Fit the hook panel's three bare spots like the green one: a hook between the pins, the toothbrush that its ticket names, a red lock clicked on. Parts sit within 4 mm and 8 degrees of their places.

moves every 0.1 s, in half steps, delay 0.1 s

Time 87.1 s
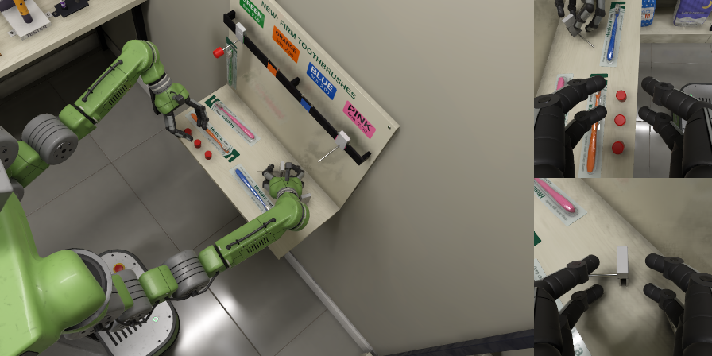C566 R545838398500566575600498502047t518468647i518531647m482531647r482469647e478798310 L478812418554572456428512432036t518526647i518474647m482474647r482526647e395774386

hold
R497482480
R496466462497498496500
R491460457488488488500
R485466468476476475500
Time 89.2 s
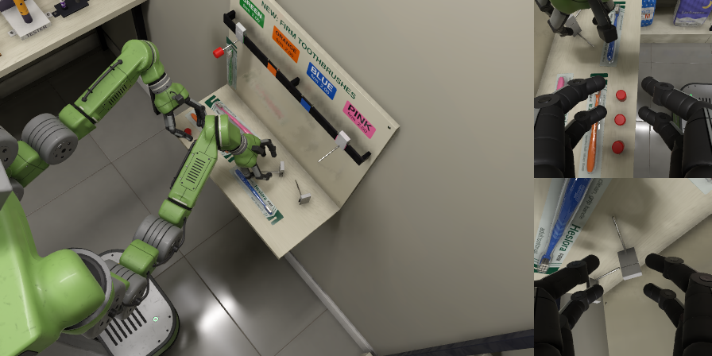C566 R531827400559581502517485597047t518468647i518531647m482531647r482469647e460794331 L478812418554572456428512432036t518526647i518474647m482474647r482526647e395774386

R505508505479482479500
R511508504486488486500
R508506501493494493500
hold
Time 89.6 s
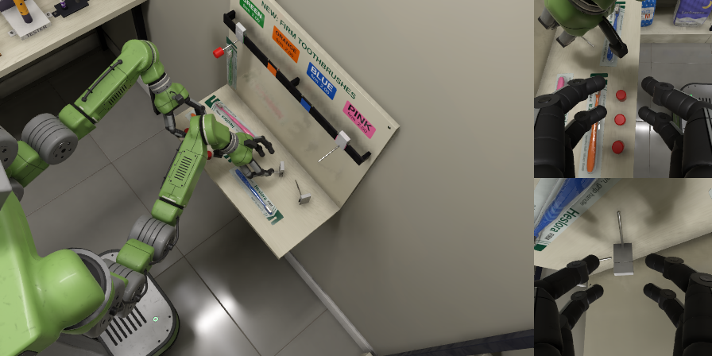C566 R532828402571571499502499600047t518468647i518531647m482531647r482469647e457796332 L478812418554571456428512432036t518526647i518474647m482474647r482526647e395774386

hold
hold
Re500510500
hold
hold
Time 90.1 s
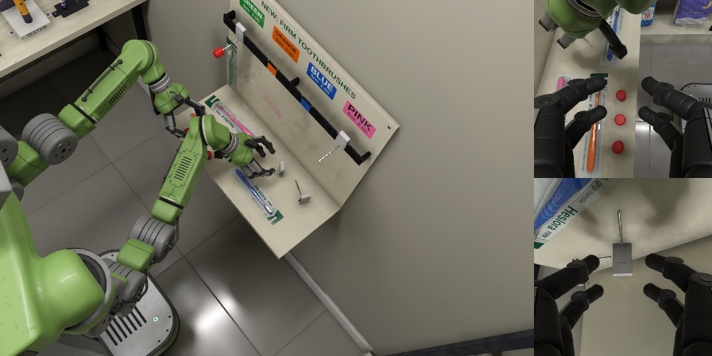C566 R532829402572570499501500600047t518468647i518531647m482531647r482469647e457797332 L478812418554571456428512432036t518526647i518474647m482474647r482526647e395774386

R513510494500496500500
R525522492502494500500
R531530493
R530528497
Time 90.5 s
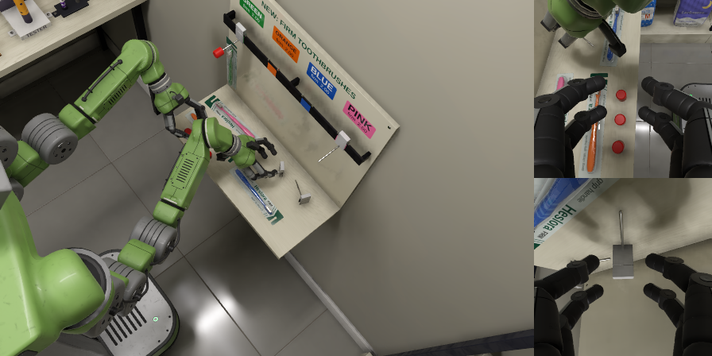C566 R534831402571570501499500600047t518468647i518531647m482531647r482469647e458798331 L478812418554571456428512432036t518526647i518474647m482474647r482526647e395774386

R526524498500498498500
R520518497
R510508497
hold
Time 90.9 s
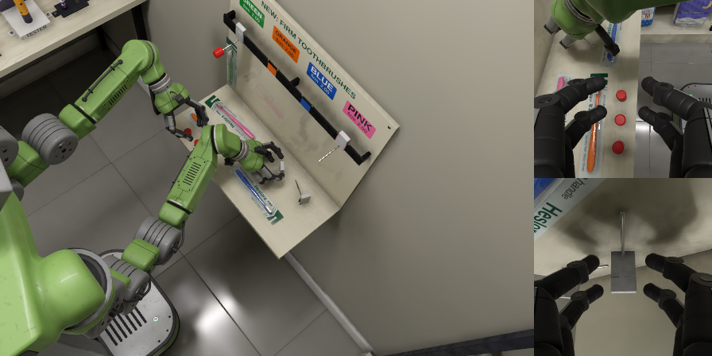C566 R540836402572569502497500600047t518468647i518531647m482531647r482469647e460798331 L478812418554572456428512432036t518526647i518474647m482474647r482526647e395774386

hold
R500498498
Rm500490500r500510500
Rm500489500r500511500
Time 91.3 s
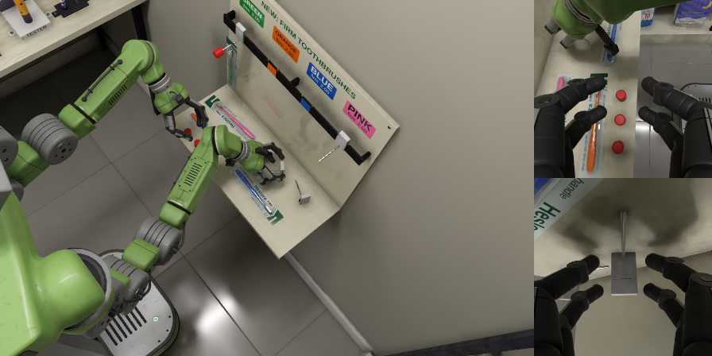C566 R540837402572569502497500600047t518468647i518531647m482531647r482469647e461798331 L478812418554571456428512432036t518526647i518474647m482474647r482526647e395774386

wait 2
Rm500496500r500504500
Rm500494499r500506499
Rm500492498r500508498
Rm500491497r500509497
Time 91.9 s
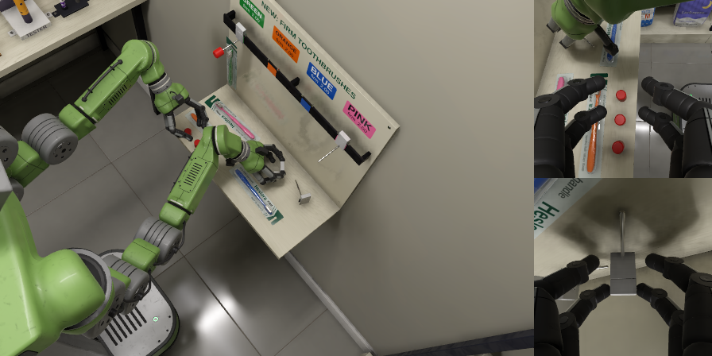C566 R541837402572569502497500600047t518468647i518531647m482521647r482479647e461798331 L478812418554571456428512432036t518526647i518474647m482474647r482526647e395774386

Rm500489496r500510496
Rm500488496r500511496
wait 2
R498470498
R496440499
R491406505
R483388509
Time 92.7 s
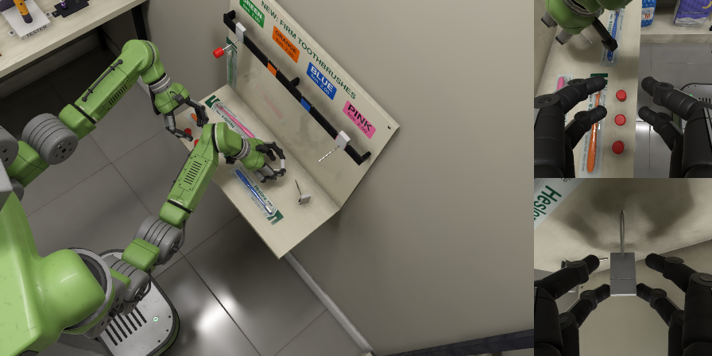C566 R540833402572569502497500600047t518468647i518531647m482521647r482479647e461797331 L478812418554571456428512432036t518526647i518474647m482474647r482526647e395774386

R476376514500496502500
R472374518499490504500
R471374521499484504500
R469374523499480504500
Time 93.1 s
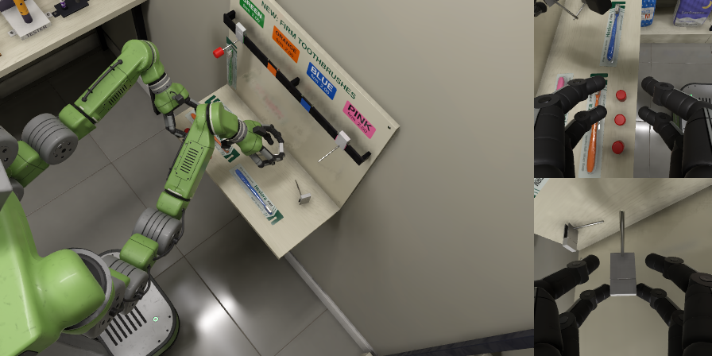C566 R536808405571570505494500600047t518468647i518531647m482521647r482479647e461790336 L478812418554571456428512432036t518526647i518474647m482474647r482526647e395774386

R469374523499478504500
R470374527499476504500
R470376527499476504500
R468378529498474502500
